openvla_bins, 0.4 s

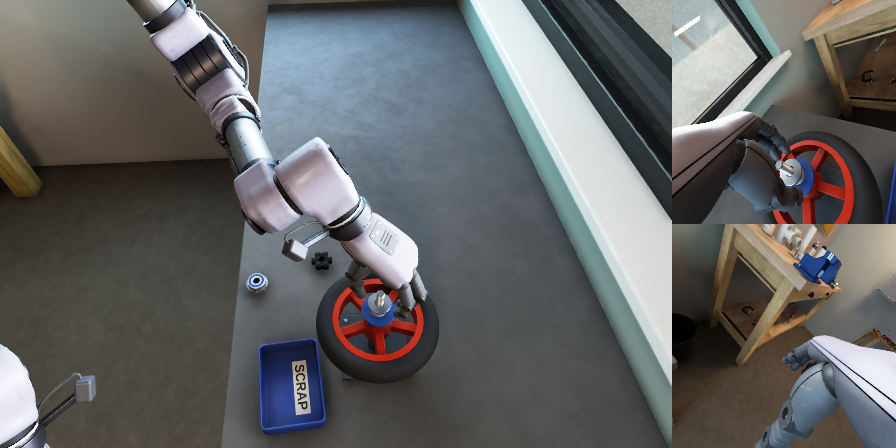R -312 366 551, 1 63 77, 34 73 -60, 96, tips 15 -12 123, 26 105 124, 5 106 125, -16 106 122, -40 102 103. L 65 109 649, 1 63 77, -91 -32 27, 46, tips 15 -16 125, 23 -77 125, 5 -77 125, -11 -40 66, -27 -38 59. Base. Camera 735, -1 -63 -77

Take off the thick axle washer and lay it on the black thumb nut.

128 128 128 128 128 128 255 128 128 128 128 128 128 128 128 128 128 128 128 128 128 128 128 130 129 128 128 128 37 128 121 128 127 138 128 128 136 128 128 128 128 128 128 128 128 128 128
